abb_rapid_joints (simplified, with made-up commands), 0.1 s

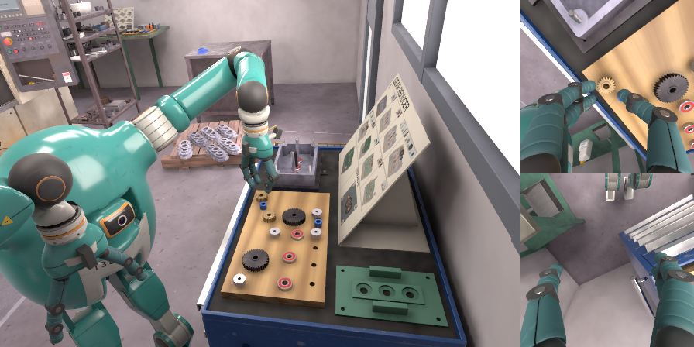R joints 109 68 -55 122 114 -103 -6, 367 -149 1073, 0 0 -100, 0 100 0, 126, tips 0 -75 146, 12 74 147, -12 74 147. L joints 136 102 -101 129 -68 88 39, 354 312 1031, 0 0 -100, 98 -21 0, 32, tips 0 25 145, 12 -24 147, -12 -24 147. Torso joints 436. Base. Camera 842 -281 1534, -54 66 -52, 80 59 -8
T_ROB_R: MoveAbsJ [109.4,67.9,-54.8,122.3,113.9,-103.2,-6.1], v10, fine, tool0;
T_ROB_R: g_MoveTo 126.1;
T_ROB_R: Set_thumb [0.0,-74.9,145.6];
T_ROB_R: Set_index [11.5,73.7,146.7];
T_ROB_R: Set_middle [-11.5,73.7,146.7];
T_ROB_L: MoveAbsJ [135.6,102.1,-101.4,129.1,-67.8,88.3,39.4], v10, fine, tool0;
T_ROB_L: g_MoveTo 31.7;
T_ROB_L: Set_thumb [0.0,24.8,145.4];
T_ROB_L: Set_index [11.5,-24.3,147.1];
T_ROB_L: Set_middle [-11.5,-23.6,146.8];
Set_torso [436.2];
Set_base [0.0,0.0,0.0];

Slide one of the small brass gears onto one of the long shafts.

T_ROB_R: Set_index [11.5,73.6,146.8];
T_ROB_L: MoveAbsJ [133.8,101.9,-102.0,129.9,-69.5,86.3,39.7], v80, fine, tool0;
T_ROB_L: Set_thumb [0.0,25.0,145.4];
T_ROB_L: Set_index [11.5,-24.4,147.0];
T_ROB_L: Set_middle [-11.5,-23.7,146.8];
